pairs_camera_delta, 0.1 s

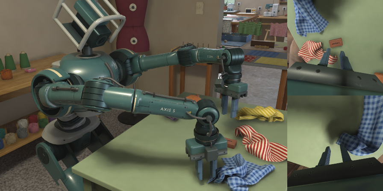R 190 238 838, 8 92 38, 98 -15 15, 31. L 315 64 1020, 3 95 31, -53 -25 81, 31. Base. Camera 1362, -2 -94 -35

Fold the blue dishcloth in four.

R: position x=+6 y=+11 z=+5 rotation rx=+0.0 ry=+0.0 rz=-0.1 | L: position x=+0 y=+0 z=+0 | base forward=+0 left=+0 turn_left=+0.0
